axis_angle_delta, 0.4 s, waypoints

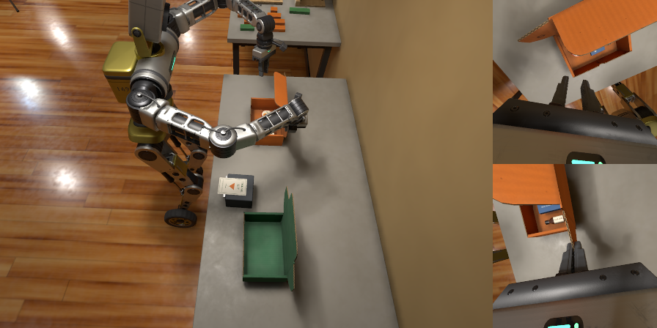R 564 -110 189, -1 36 -93, 100 2 -1, 2. L 459 171 243, 2 -16 -99, -59 -80 11, 25. Base. Camera 402 -887 1117, 0 54 -84, 100 3 1

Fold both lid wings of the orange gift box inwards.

right rotation: -0.64 0.76 0.14 0.1; gripper: 0.4
left position: 6.7 6.5 -0.5; rotation: -0.20 -0.22 -0.95 39.0
base: 0.0 0.0 0.0
